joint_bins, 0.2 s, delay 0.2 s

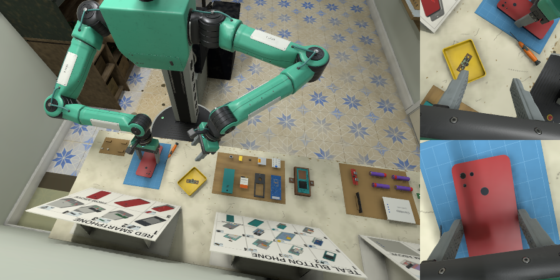R joints 61 18 -86 106 -135 92 90, 516 13 841, 29 0 -96, -8 -100 -2, 77. L joints 94 70 -101 121 -82 55 -20, 516 251 997, 18 -46 -87, -92 -39 1, 60. Torso joints 658. Base. Camera 868 373 1751, -47 -9 -88, -15 99 -2

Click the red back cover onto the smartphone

128 128 128 127 128 128 128 138 128 128 128 128 128 128 128 139 128 128 128 128
